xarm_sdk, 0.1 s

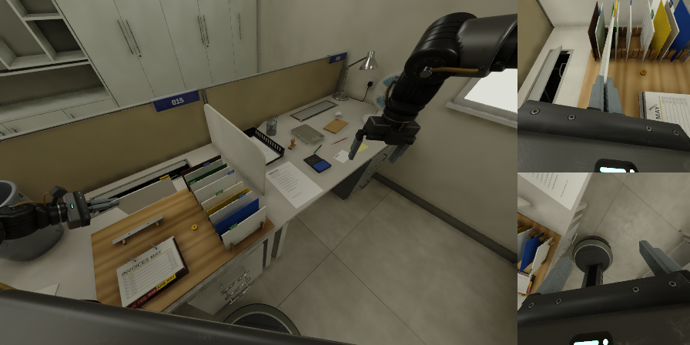R 569 -285 428, 0 0 -100, 0 -100 0, 110. L 420 576 247, 70 -50 -52, -69 -67 -29, 3. Base. Camera 131 11 776, 69 8 -72, 12 -99 0
right.set_servo_cartesian([569.4, -285.0, 427.8, 179.9, 0.1, 0.0])
right.set_gripper_position(850)
left.set_servo_cartesian([419.7, 576.1, 246.7, -150.8, -53.8, -70.2])
left.set_gripper_position(26)
base.move(0.0, 0.0, 0.0)

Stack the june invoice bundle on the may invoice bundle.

right.set_servo_cartesian([568.5, -285.5, 428.4, 180.0, 0.0, 0.0])
left.set_servo_cartesian([376.2, 565.4, 243.1, -137.0, -49.5, -81.0])
left.set_gripper_position(2)
base.move(-0.1, 0.0, 0.0)
